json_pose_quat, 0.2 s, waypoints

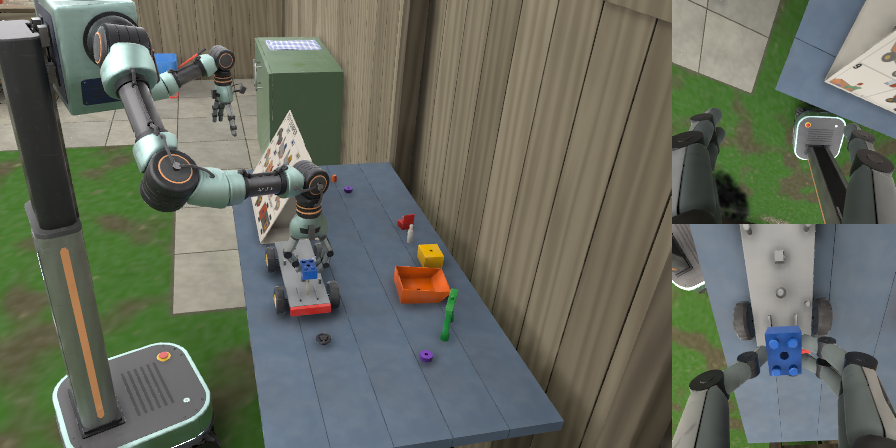R 378 -502 944, 1 0 -100, 94 -33 1, 30, tips 0 -24 145, 12 24 146, -12 24 146. L 515 334 990, 0 0 -100, 0 -100 0, 126, tips 0 75 145, 12 -74 147, -12 -74 147. Base. Camera -226 -1553 1778, 47 72 -51, 85 -52 4
{"right": {"position": [0.378, -0.502, 0.944], "rotation": [0.002, 0.816, 0.579, 0.004], "gripper": 0.030, "thumb": [0.000, -0.024, 0.145], "index": [0.012, 0.024, 0.146], "middle": [-0.012, 0.024, 0.146]}, "left": {"position": [0.515, 0.334, 0.990], "rotation": [0.001, -1.000, 0.001, 0.001], "gripper": 0.126, "thumb": [0.000, 0.075, 0.145], "index": [0.012, -0.074, 0.147], "middle": [-0.012, -0.074, 0.147]}, "base": [0.000, 0.000, 0.000]}

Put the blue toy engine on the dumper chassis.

{"right": {"position": [0.378, -0.501, 0.936], "rotation": [0.007, 0.816, 0.579, 0.002], "gripper": 0.016, "thumb": [0.000, -0.003, 0.137], "index": [0.012, 0.008, 0.141], "middle": [-0.012, 0.008, 0.141]}}
